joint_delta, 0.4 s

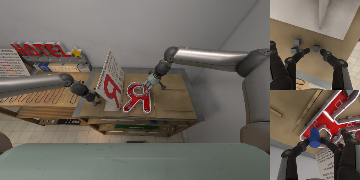R joints 90 36 -102 100 -63 -6 20, 564 -112 159, 17 19 -97, -69 72 3, 28, tips 0 -24 144, 23 77 145, 0 22 147, -23 78 145. L joints 88 61 -120 108 -45 -11 141, 493 305 60, 19 -16 -97, -97 -18 -16, 28, tips 0 24 145, 23 -102 129, 0 -22 147, -23 -103 129. Torso joints 892. Base. Head 0 55. Camera 128 1 728, 57 0 -82, 0 -100 0

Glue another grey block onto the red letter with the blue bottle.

R496501502502500496500485t500509497i500500500m500486495r500500500 L469487498473529497483501t500500500i500500500m500500500r500500500 B500500500
